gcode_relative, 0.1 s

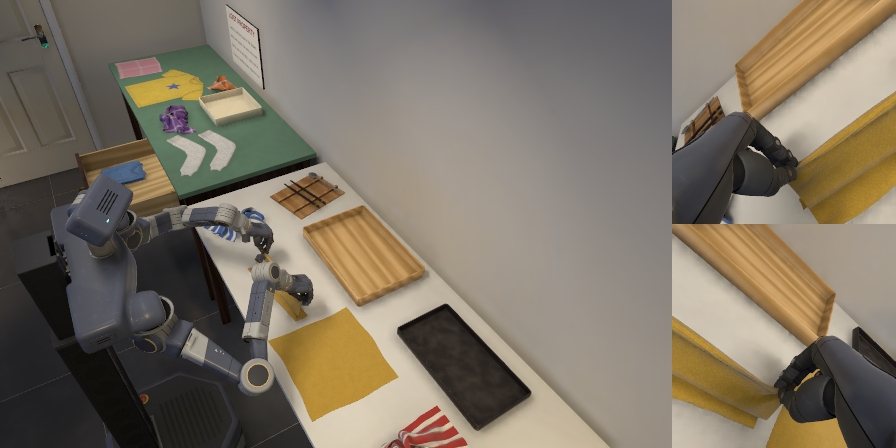R 537 -144 891, 0 0 -100, 100 7 0, 0, tips 11 49 120, 18 55 125, 4 58 126, -13 49 122, -28 51 109. L 529 129 890, 0 0 -100, -100 2 0, 0, tips 15 -41 125, 22 -52 126, 6 -51 126, -12 -47 121, -28 -49 109. Base. Camera 112 -1120 2159, 38 65 -66, 87 -50 0

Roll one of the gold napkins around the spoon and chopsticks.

T1 G91 G1 X-0.3 Y-0.4 Z1.3
T2 G91 G1 X-0.9 Y0.5 Z1.3
